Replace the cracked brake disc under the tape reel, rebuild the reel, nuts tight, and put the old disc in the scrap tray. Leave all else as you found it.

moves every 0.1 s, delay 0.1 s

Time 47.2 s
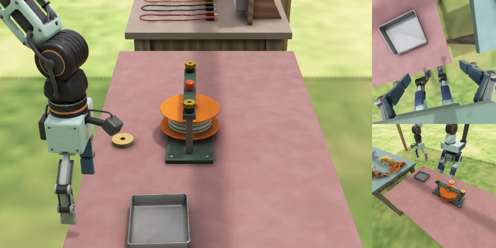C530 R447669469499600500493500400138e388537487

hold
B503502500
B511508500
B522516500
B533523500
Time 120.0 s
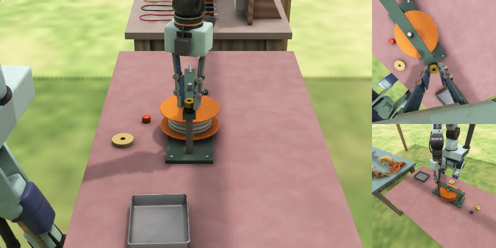C530 R497666557500600498597500478026e437539528

R501496501501445500500
R501496501501445500500
R501496501500445500500
R500496501500444500500
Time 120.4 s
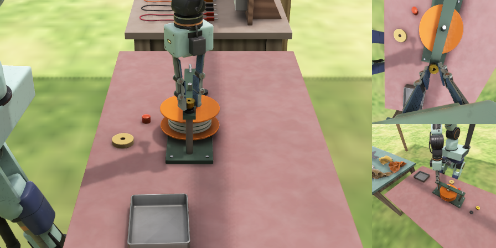C530 R497666558500600499583500556026e438541521

R500496501500444500500
R500496501500446500500
R500496501500447500500
R500496500500454500500
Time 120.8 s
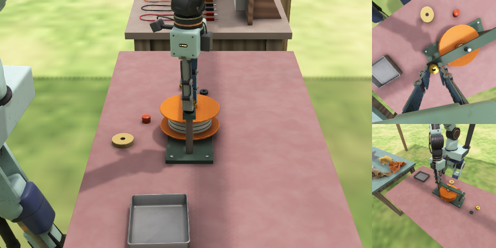C530 R498666558501600500514500599026e441544513

R500496500500462500500
R500496500500478500500
hold
hold
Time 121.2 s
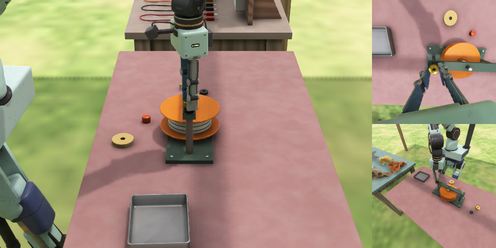C530 R498666558500600501469500595026e443548508

R500498500500501500510
R500500500500504500500
R499500500500519500500
R498502500500536500500
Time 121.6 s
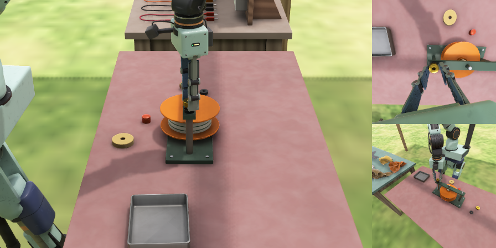C530 R498665558501600501474500597036e443548508

R499501500500548500500
R499500500500552500500
R500500500500554501500
R500500500500555501500
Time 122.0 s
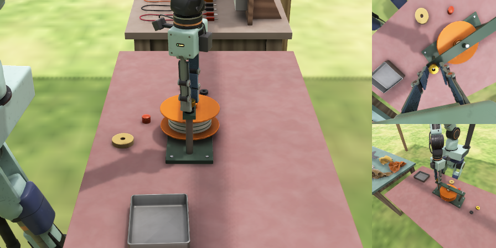C530 R497666558501600500544500590036e440544515

R500500500500554500500
R500500500500555500500
R500500500500554500500
R500500500500555500500
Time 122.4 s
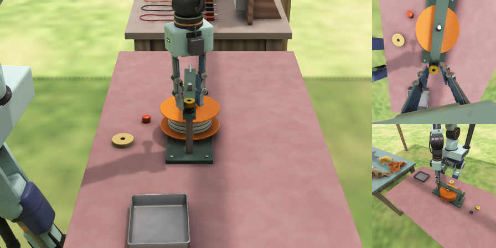C530 R498666558500600499596500528036e438541523

R500499500500554500500
R500500500501555500500
R500500500501554500500
R499500500500555500500
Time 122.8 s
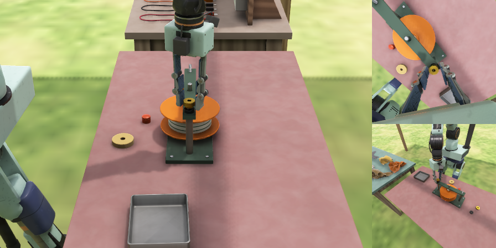C530 R498666558500600500586500448036e436539530

R499500500500555501500
R500500500500554501500
R501499499500555500500
R500499500500555500500
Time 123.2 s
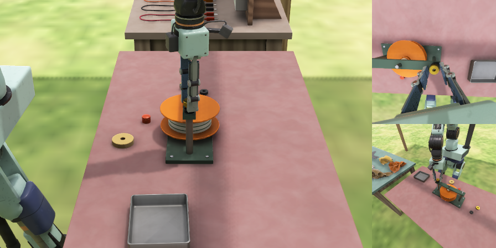C530 R497666558499600500521500402036e435538536

R500500500500555500500
R500500500500554500500
R500500500501555500500
R500500500501555500500
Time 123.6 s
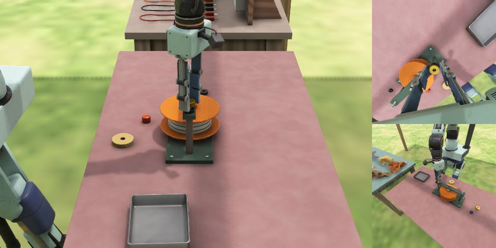C530 R497666558499600500442500418036e433538542

R500500500500555500500
R500501501500555501500
R500501500500554501500e498501510
R500500500500555500500
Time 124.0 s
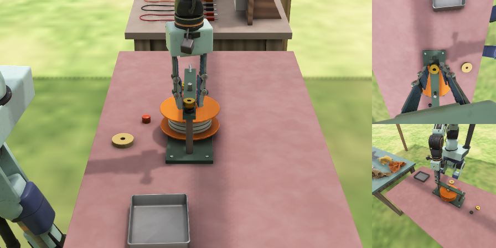C530 R497666558499600501401500488036e432538547

R500499500500555500500
R500500500500554500500
R500501500500555500500
R500500500501554500500
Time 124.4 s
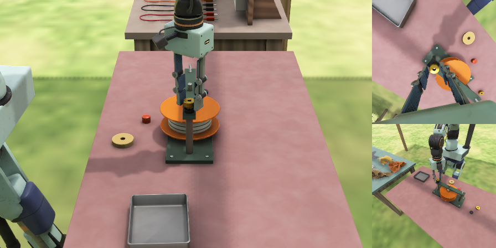C530 R498666558500600501424500565036e430539553

R500500500501547500500
R500500500500537501464
R500500500500521501500
R500500500500508500500
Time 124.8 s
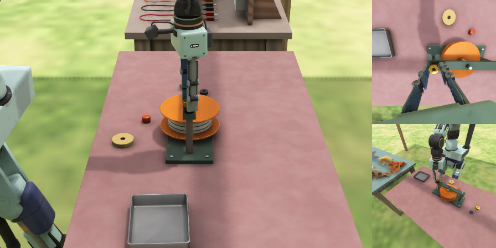C530 R498666558500600500477500597028e429540558

hold
R500500500500496500500
R499500500500480500500
R499500500500464499500
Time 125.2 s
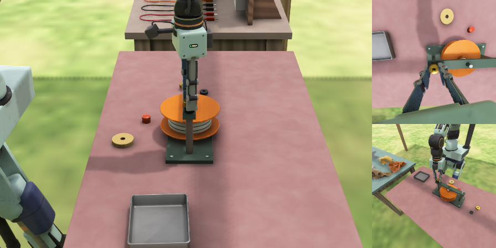C530 R498666558500600501474500597026e429540559

R500500500500453499500
R500499500499447499500
R500499500499446499500
R500499499499446499500
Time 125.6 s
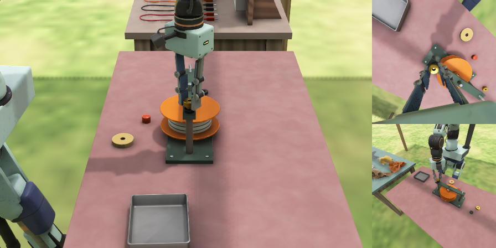C530 R497666558500600501417499555026e430539554

R500499499499446499500
R500499499500445498500
R501499499500445498500
R501498499500444498500
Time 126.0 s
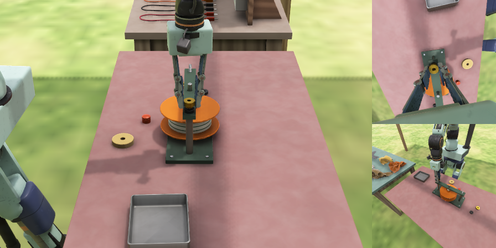C530 R497666558498600501403499478026e432538548

R501498499500444498500
R502498499500446498500
R502499499500446499500
R502499500500444499500
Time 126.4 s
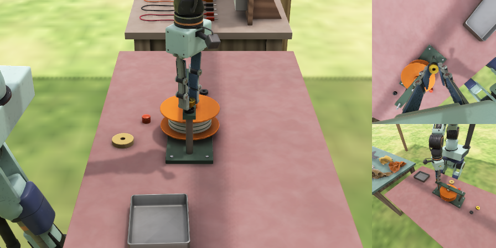C530 R497665558499600500451500413026e433538542

R502499500500444499500
R502499500500445499500
R502500500500446499500
R502500501500446499500
